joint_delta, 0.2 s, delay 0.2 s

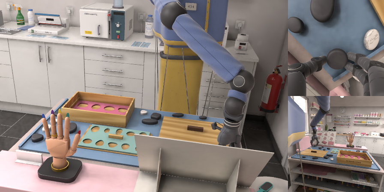R joints 86 4 -123 47 -61 19 16, 983 -48 885, 0 1 -100, -54 84 1, 48, tips 0 -34 176, 15 38 178, -15 35 178. Torso joints 871. Base. Camera 1942 -503 1629, -90 10 -42, 9 99 5

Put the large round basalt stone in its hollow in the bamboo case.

R555591543667472444561485t500519495i500485497m500484496
